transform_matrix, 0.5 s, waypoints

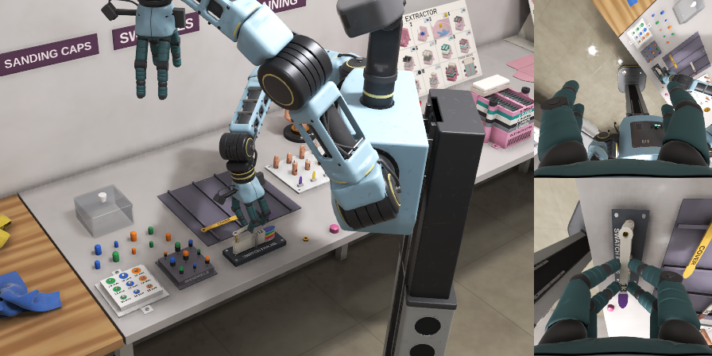R 306 -162 87, -20 1 -98, 66 -74 -14, 7, tips 19 -9 131, 19 14 131, -19 12 131, -19 -11 131. L 454 141 624, 0 0 -100, 0 -100 0, 112, tips 19 66 131, 19 -66 131, -19 -66 131, -19 66 131. Base. Camera 187 1280 1168, 5 -84 -55, -100 -8 3
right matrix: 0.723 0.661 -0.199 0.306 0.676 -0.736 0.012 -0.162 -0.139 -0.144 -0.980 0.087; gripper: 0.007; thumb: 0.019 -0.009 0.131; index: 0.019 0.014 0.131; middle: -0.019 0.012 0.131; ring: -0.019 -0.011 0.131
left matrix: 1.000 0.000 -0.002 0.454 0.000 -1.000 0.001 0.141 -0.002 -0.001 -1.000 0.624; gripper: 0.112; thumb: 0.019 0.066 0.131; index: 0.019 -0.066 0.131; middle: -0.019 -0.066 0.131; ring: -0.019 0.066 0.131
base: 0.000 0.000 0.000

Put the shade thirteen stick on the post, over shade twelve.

right matrix: 0.721 0.663 -0.200 0.305 0.679 -0.734 0.012 -0.161 -0.139 -0.144 -0.980 0.083; gripper: 0.000; thumb: 0.019 0.001 0.126; index: 0.019 -0.002 0.124; middle: -0.019 -0.005 0.124; ring: -0.019 0.005 0.124
left matrix: 1.000 0.000 -0.001 0.454 0.000 -1.000 0.001 0.141 -0.001 -0.001 -1.000 0.624
